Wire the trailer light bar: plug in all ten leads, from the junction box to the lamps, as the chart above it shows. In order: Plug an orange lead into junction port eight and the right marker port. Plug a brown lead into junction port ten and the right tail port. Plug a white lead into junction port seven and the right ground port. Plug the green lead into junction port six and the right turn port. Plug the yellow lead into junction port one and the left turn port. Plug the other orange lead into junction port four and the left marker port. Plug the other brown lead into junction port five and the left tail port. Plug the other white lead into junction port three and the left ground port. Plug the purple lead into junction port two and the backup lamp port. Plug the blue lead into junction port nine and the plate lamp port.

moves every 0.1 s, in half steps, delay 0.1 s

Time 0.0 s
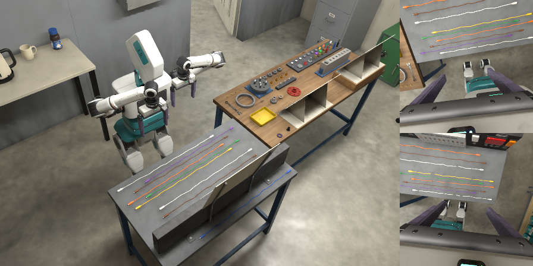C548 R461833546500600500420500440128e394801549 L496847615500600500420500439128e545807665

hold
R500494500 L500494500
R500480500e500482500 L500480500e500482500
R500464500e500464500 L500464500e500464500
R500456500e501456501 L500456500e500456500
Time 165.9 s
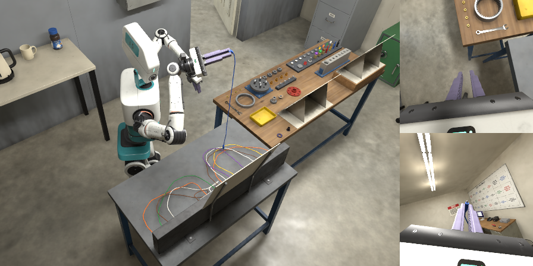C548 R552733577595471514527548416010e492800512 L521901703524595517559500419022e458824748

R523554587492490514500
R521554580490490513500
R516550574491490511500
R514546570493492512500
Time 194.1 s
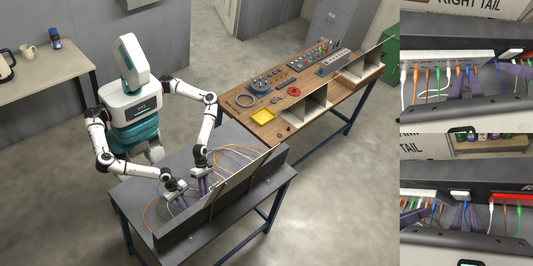C548 R504919480545585472422521441018e402842499 L530919507514584448426475438019e538832609

R433452524504512508500 L522452586509488502500
R430458521507516511506 L530460595512484501507
R427468519506518512500 L536468600514482501500
R425476518505520514508 L540476602517482501507e513468564
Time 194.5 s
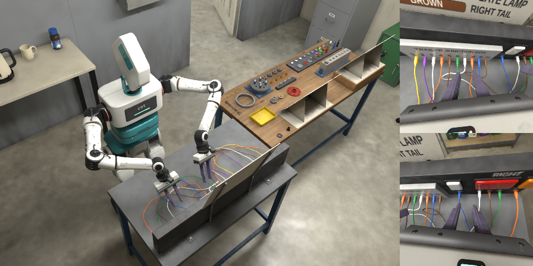C548 R489909485536588470415518450034e392834497 L536910528519588456433479429035e543824624

R424484516506522515500 L544484603517480501500
R425490515506522515506 L547488603517478501506
R426492516506520515500 L547492603517480501500
R426492516507518513505e472478501 L547492603516482502505
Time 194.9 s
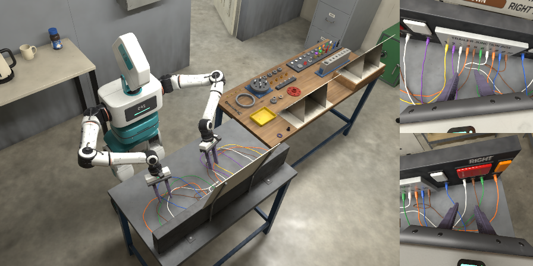C548 R473906488522592469407510465048e385830497 L545906550524592470445488418048e546820640

R426492516506518512500 L545492604514482501500
R425492518504516511503 L545492601514484501504e506520581
R425492518503514510500 L545492601512486501500e500524581
R428490517504512508500 L544492603510488500500
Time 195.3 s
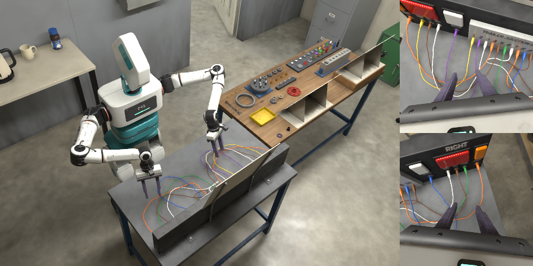C548 R456904492511595469403504477056e376827497 L555904572526595481455494411057e546824658

R427492519502510507500 L540492602508492499500
R430492519502506507503 L539492599507494501503e483542586
R435494518502504504500 L537494590507494501500e481546579
R445494515500504503500 L532496579e478536564
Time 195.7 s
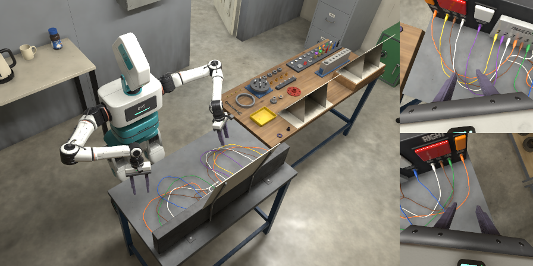C548 R441902496507595470402501482059e364826498 L563902594526595486460498408060e543832678

R456494511 L525496563503498500500
R467496510 L517496546
R482498504502500501500 L510498526
R494500501
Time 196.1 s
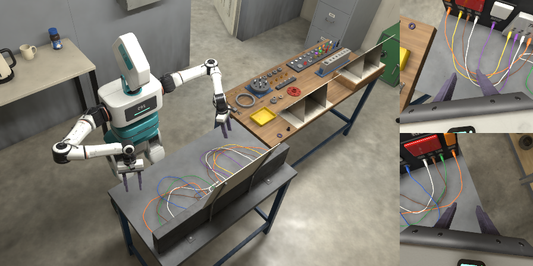C548 R433901498506595470401501483059e357827499 L567901604526596487460499408060e538837687

hold
hold
hold
hold
